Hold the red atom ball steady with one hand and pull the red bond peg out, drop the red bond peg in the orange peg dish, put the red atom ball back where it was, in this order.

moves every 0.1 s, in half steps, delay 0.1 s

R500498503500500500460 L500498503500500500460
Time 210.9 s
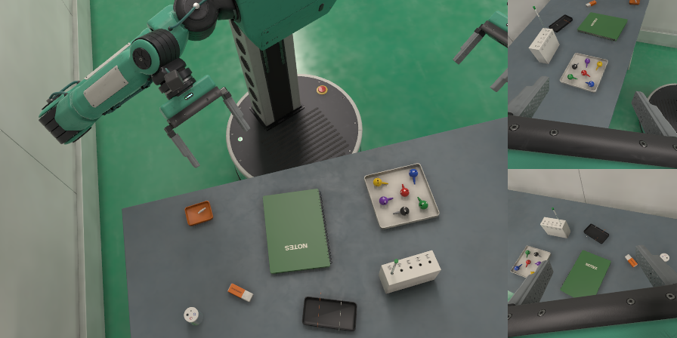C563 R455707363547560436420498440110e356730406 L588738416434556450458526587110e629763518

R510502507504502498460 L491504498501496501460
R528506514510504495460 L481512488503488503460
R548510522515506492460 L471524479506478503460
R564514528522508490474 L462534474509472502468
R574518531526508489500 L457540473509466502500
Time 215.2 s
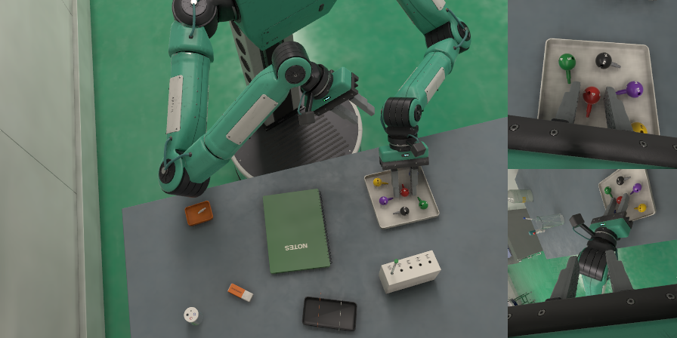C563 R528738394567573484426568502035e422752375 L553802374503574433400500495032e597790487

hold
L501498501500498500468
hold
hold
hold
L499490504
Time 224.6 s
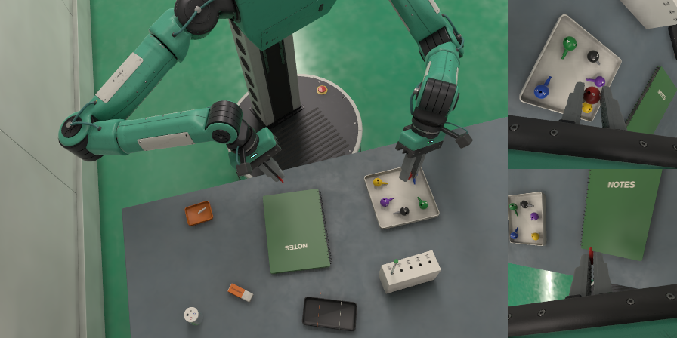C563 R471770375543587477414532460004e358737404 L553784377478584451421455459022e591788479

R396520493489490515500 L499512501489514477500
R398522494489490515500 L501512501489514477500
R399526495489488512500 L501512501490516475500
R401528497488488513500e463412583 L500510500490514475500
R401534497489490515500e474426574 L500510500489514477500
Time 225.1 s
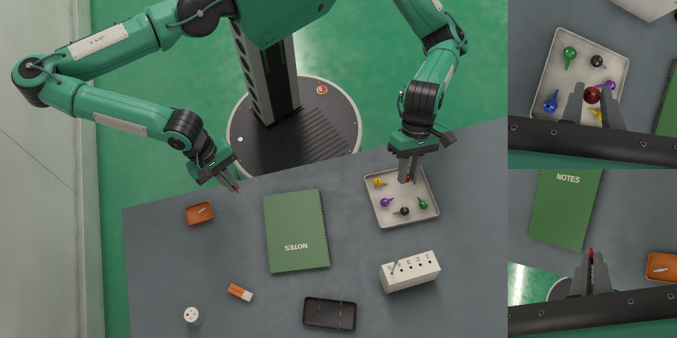C563 R443777373534590472416515448004e342710428 L553788377490583445408472474022e594787481

R404540497489490515500e485438562 L500512500489514477500
R410550492489488515500 L501512501489514477500
R420558490488490513500 L501512501489514477500
R440558492492494509500 L501510499489514477500
R463550493 L501510499489512479500
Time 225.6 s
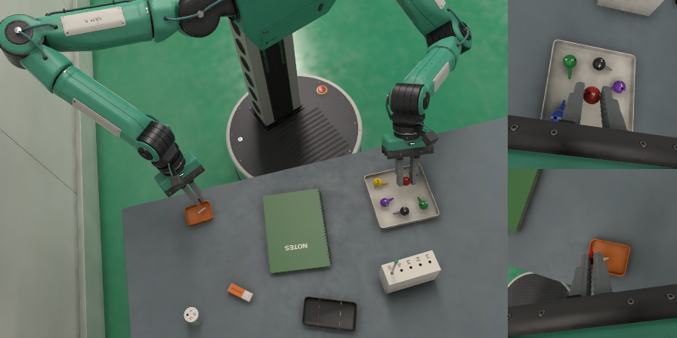C563 R421790371526591467420501440004e340699439 L553791376499578438401489488022e596787483

R481536497 L500508500492510485500
R493522499 L500508500495508490500
L501504501497504495500
R500500503
hold
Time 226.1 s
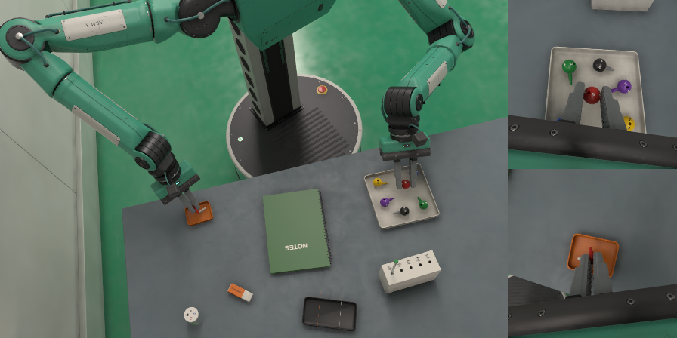C563 R417797370526591466420500440004e341699438 L553793376503574433400500495022e598787485

hold
R497504500
R491512498
R491516498
R497516500
R500512503
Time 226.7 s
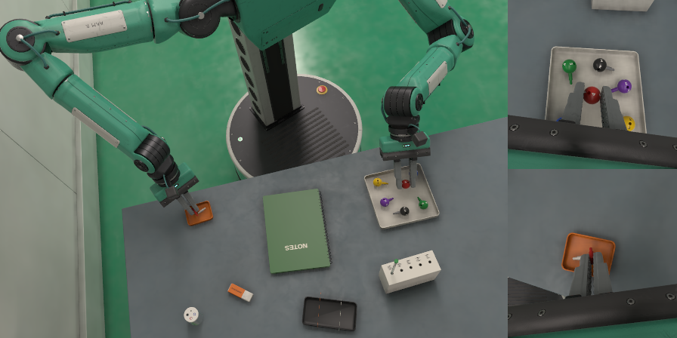C563 R416800369526591466420500440004e341700437 L553793376503574433400500495022e598787485

R500506503
hold
hold
hold
R500498503500500500515
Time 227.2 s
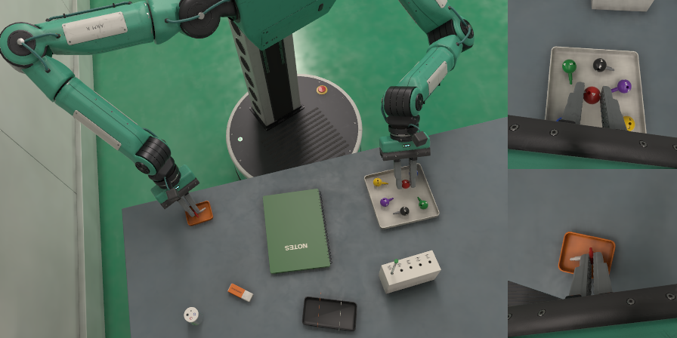C563 R416802369526591466420500440004e341701436 L553793376503574433400500495022e598787485

R500498503500500500508
hold
hold
R500490503 L501502501
R499474504 L500512500
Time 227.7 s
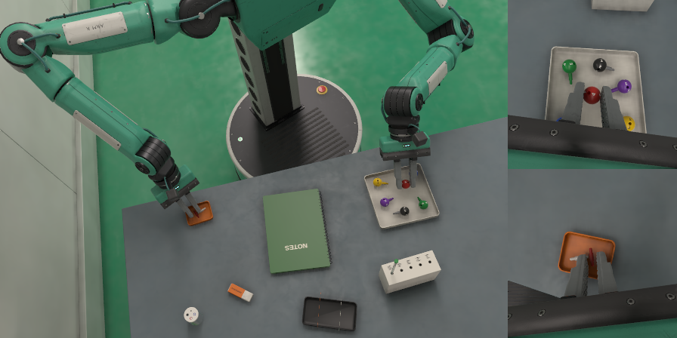C563 R415801369526591466420500440012e341700436 L553793376503574433400500495022e598787485

R496456510 L501520499
R494440513 L501524499
R492432515 L500520500
R489432515 L499516499
R491442513 L501512499
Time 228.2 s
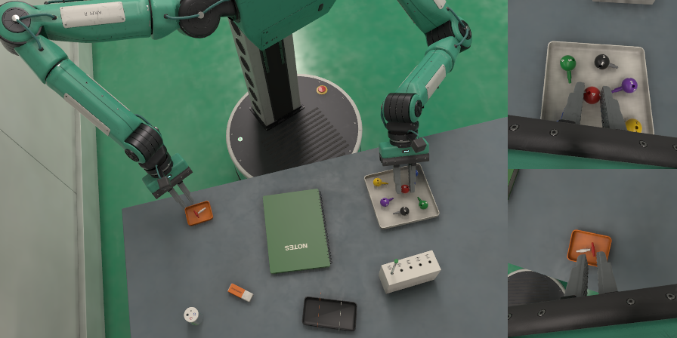C563 R414788371525591466420500440012e340693444 L553799375503574433400500495022e597789487

R493458510 L501508499
R498474509 L501506499
R499488504 L500504500
hold
R501498501
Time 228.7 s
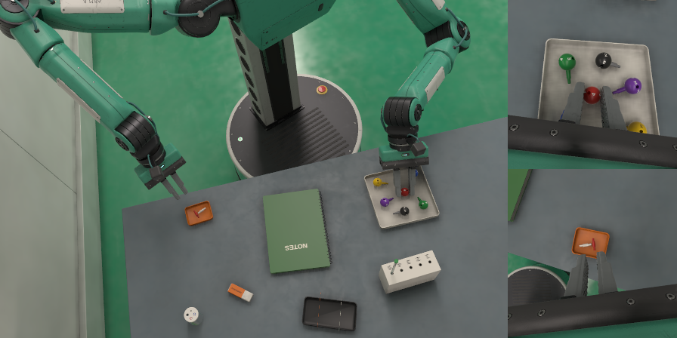C563 R412780373525591466420500440012e341688451 L553801374503574433400500495022e597790487

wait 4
L501498501
hold
hold
hold
L500498503500500500514
L500498503500500500507
hold
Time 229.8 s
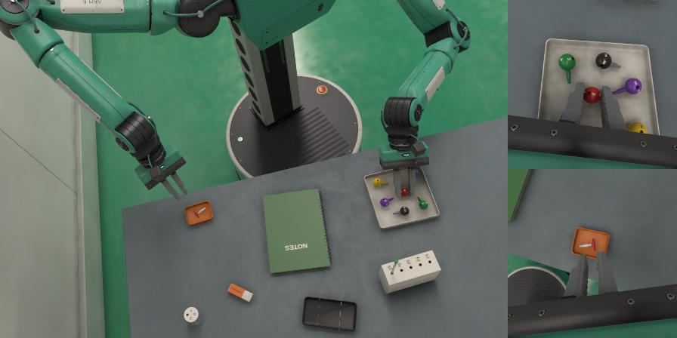C563 R413780373526591466420500440012e341688451 L553801374503574433400500495030e597790487

hold
L500492506
L501484511
L501464523
L499440537
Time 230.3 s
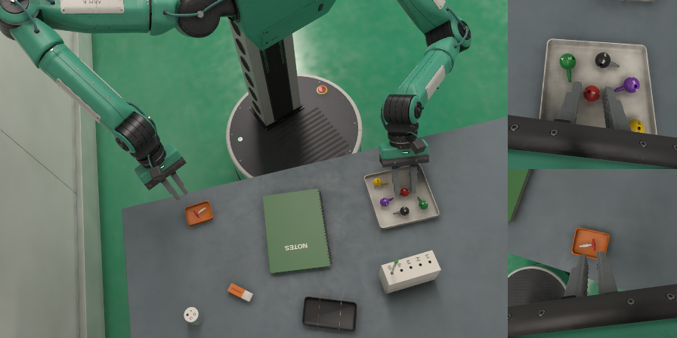C563 R413780373526591466420500440012e341688451 L553798376503574433400500495029e598789487

L498422544
L497418543
L499426537
L499446528
L500466518
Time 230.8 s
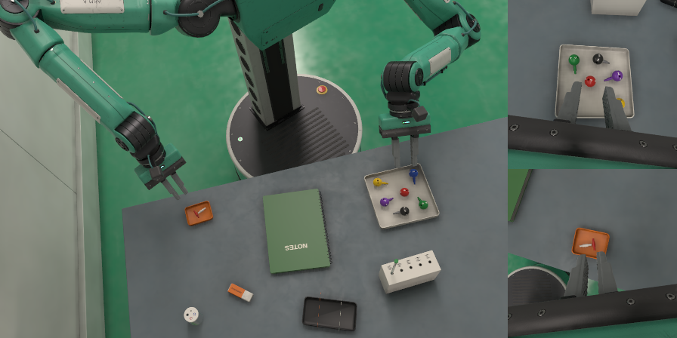C563 R413780373526591466420500440012e341688451 L553779386503574433400500495029e602783486

hold
L500496506
hold
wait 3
L501498501
hold
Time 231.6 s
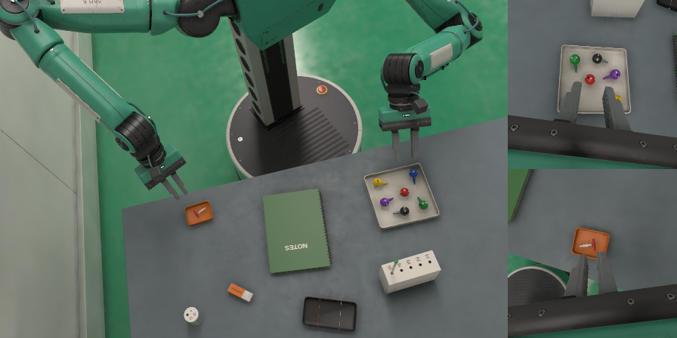C563 R413780373526591466420500440012e341688451 L553777387503574433400500495029e603783486

hold
hold
hold
hold
hold
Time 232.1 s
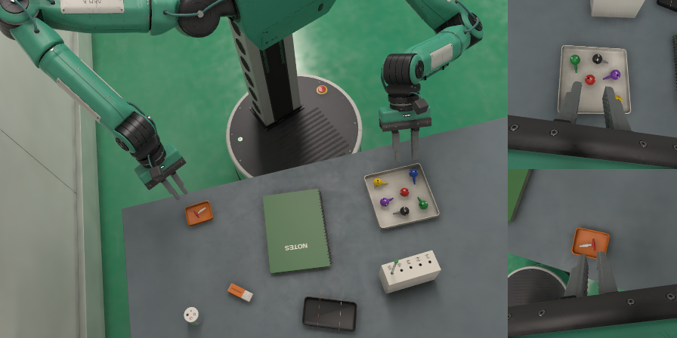C563 R413780373526591466420500440012e341688451 L553777387503574433400500495029e603783485

hold
hold
hold
hold
hold
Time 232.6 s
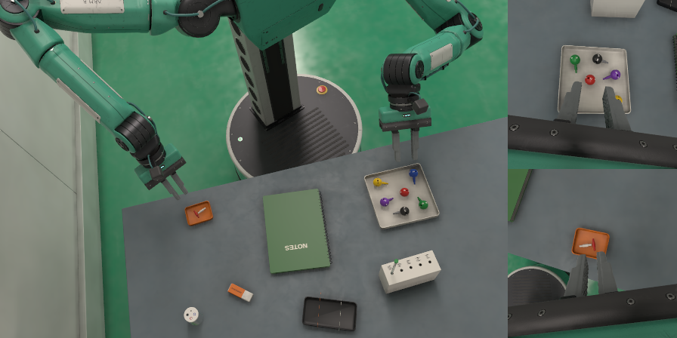C563 R413780373526591466420500440012e341688451 L553777387503574433400500495029e603783485

done
